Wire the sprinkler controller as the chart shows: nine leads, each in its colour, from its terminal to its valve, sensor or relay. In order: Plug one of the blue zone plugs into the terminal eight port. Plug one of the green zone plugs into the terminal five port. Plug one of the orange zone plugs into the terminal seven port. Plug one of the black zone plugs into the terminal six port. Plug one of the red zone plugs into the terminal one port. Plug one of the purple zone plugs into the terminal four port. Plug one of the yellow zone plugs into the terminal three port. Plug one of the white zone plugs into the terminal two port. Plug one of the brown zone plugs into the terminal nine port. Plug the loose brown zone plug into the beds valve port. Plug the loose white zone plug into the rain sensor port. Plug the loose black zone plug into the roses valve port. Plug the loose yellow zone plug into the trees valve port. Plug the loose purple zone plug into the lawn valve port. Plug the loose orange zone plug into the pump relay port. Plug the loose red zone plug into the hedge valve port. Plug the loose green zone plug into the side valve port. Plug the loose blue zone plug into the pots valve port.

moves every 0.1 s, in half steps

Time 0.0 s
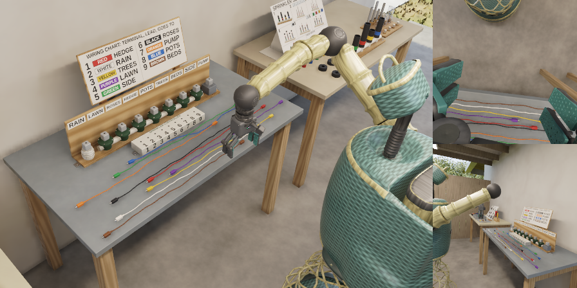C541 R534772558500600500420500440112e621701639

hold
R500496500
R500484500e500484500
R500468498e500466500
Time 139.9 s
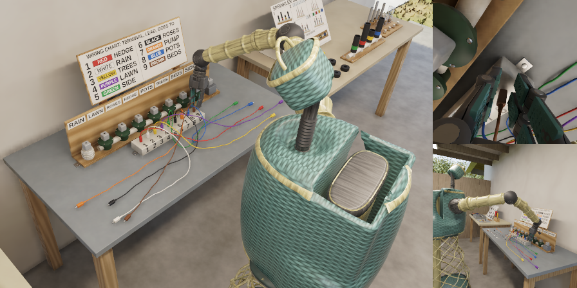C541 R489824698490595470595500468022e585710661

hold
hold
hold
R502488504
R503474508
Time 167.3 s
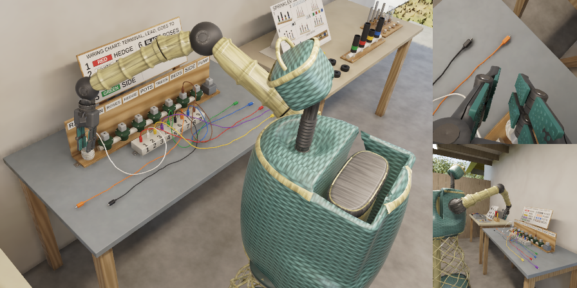C541 R386790574490593466404500528025e500683599

R544530459463502510500
R542532462463506510500
R543536464463508510500
R541538464463510512500
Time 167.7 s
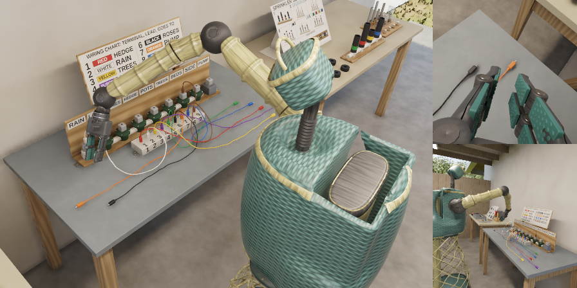C541 R395797566482581444405500531025e509692617

R539540464463512512500
R539542464465514512500
R537544466467516513503
R535546468469518515500
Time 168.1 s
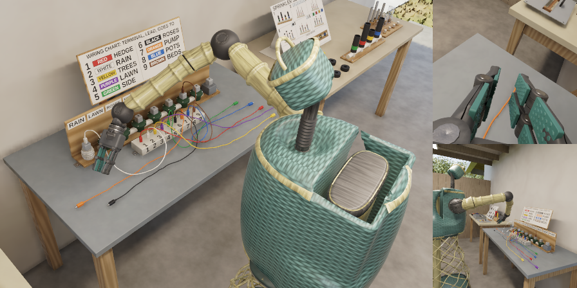C541 R402804559470565430408500539025e519708633

R535548470469520515500
R531550473471522515500
R528554475473524515500
R524554478477524512500
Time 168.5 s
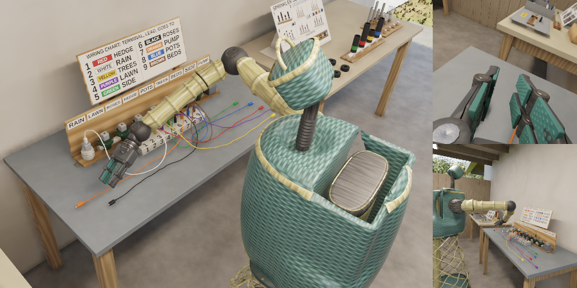C541 R409815552451544424416499554028e530735646

R520554482481522512500
R515550488487518509500
R511546493491512507500
R506534495494506505500
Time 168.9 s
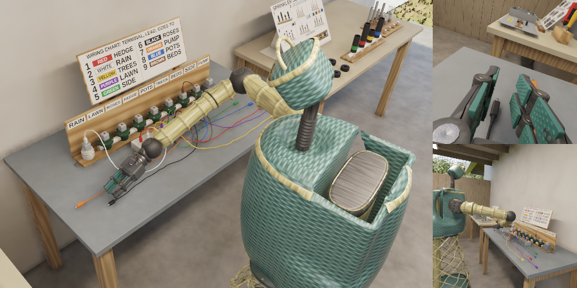C541 R412825549439533428423500564028e540759650

R504524498
hold
hold
hold
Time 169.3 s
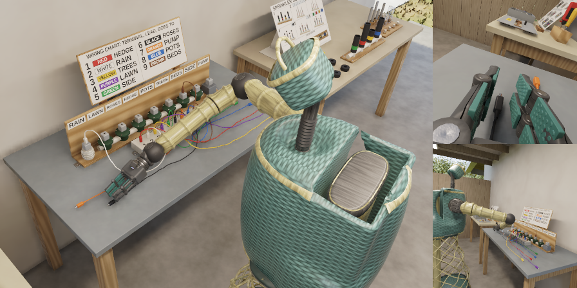C541 R413828549438531428424500565028e541764650

R500504500
R500508500500502500500
R500512500
R502516500500502500500
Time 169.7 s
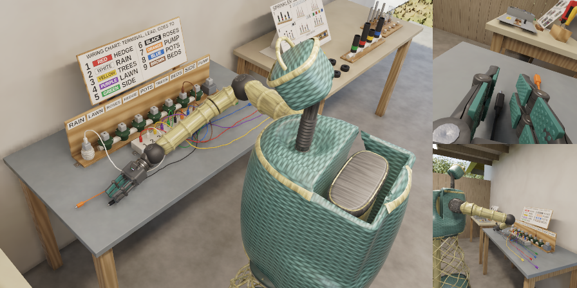C541 R413830549438531428425500566028e542765649

R500516500
R500516500
R500512498
R500506498
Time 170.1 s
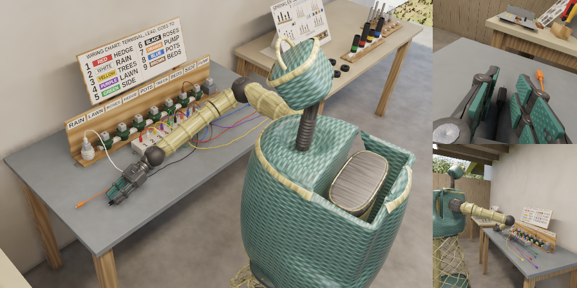C541 R413833549437531429425500566028e542768649

hold
R500500500500500500472
hold
hold
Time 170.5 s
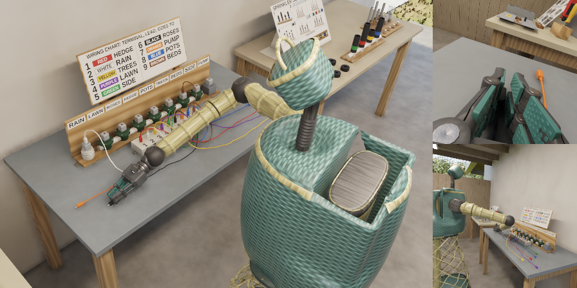C541 R413833549437531429425500566012e542768649

hold
hold
hold
R500490500
R500480502502500498500e496474504
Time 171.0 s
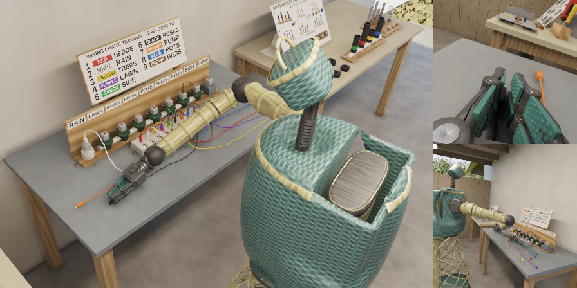C541 R413832549437531429425500566012e542768649

R501462506507500493500e485428508
R503448508513498489500e470384505
R501440514517496486500e468354501
R502440518519496484500
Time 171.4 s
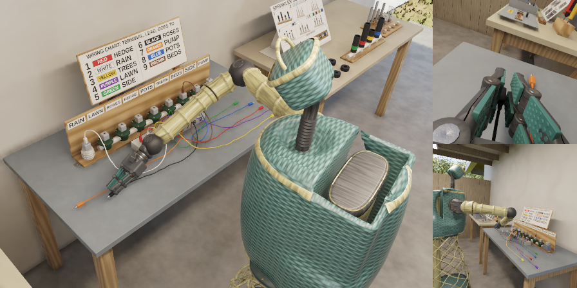C541 R413821552441542431424500565012e538748650

R500440522520496482500e466340479
R501438526522494482500e471344471
R499436534524494481500e476346462
R498436542524496480500e479346452
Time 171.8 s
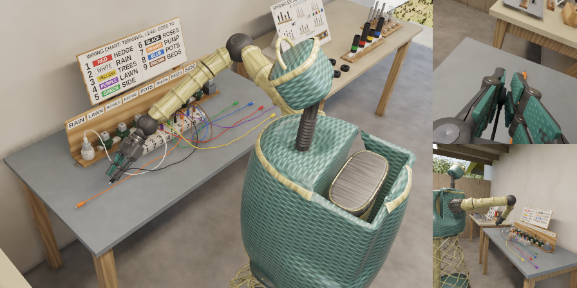C541 R413808558449559437422500563012e533716645

R495436551526496477500e480346440
R494434559530494477500e481350430
R493436569532494477500
R491442575532496475500
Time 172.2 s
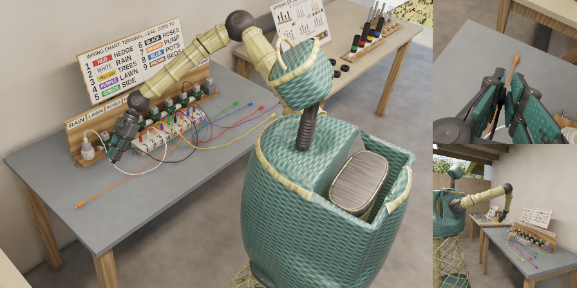C541 R412794572462578450420500560012e530686632

R488446584532496475500
R487452588532494477500
R487458590534494477500e471444433
R487464592534494477500
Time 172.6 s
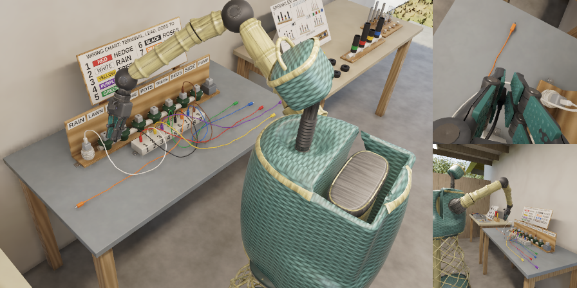C541 R410785591478592468418500557012e525670618

R485472594534494479500
R485478596534494479500
R486486598534494479500
R486494600534494479500e449510453
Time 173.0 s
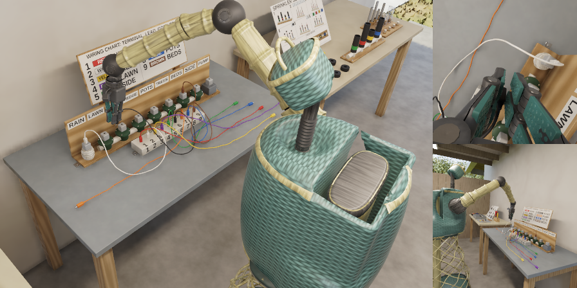C541 R408780609492599487416500554012e517666606

R486506600534496479500e445524457
R486516598534496481500e441532458
R489528590534494481500e440540460
R492540577534494481500e442546464
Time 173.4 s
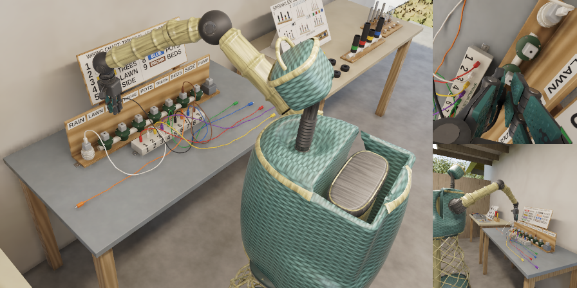C541 R405784632509599513414501550012e506673599

R496554559529494485500
R500562538521496490500
R504560518514498495500
R506550503508498497500
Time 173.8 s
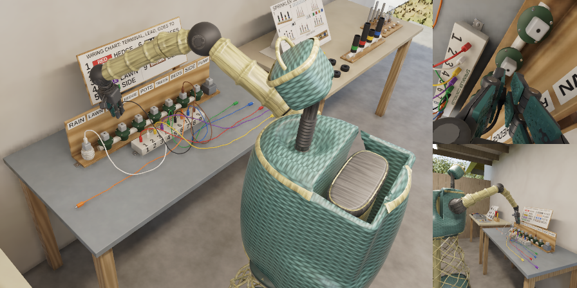C541 R405796639515595526413500549012e497681594

R506536497
R504522496
R502510496
hold
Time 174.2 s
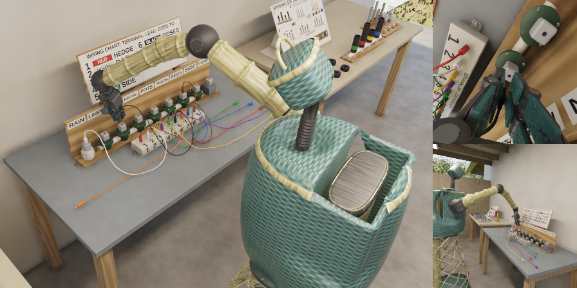C541 R406801639515595527412500548012e496683593

hold
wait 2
R498504500
R496508500
R494514503
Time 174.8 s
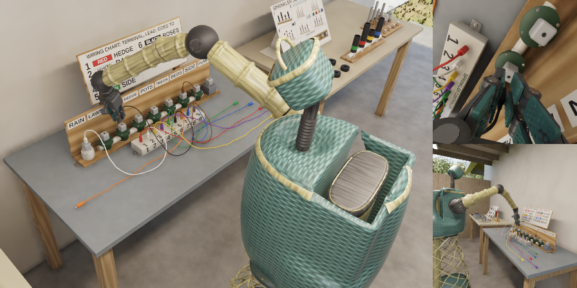C541 R406801639515595527412500548012e495684593

R492518505
R492520505
R494522503
R496522502e495520509
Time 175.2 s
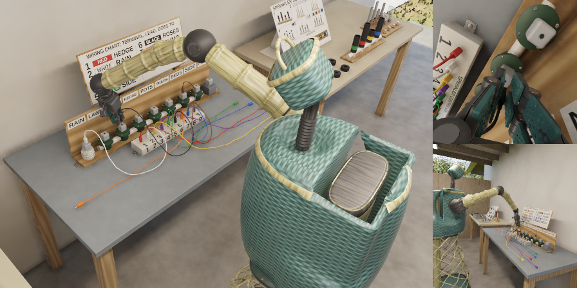C541 R404806639515595527412500548012e493688594

R498520500
R500520500
R500520498
R500522498
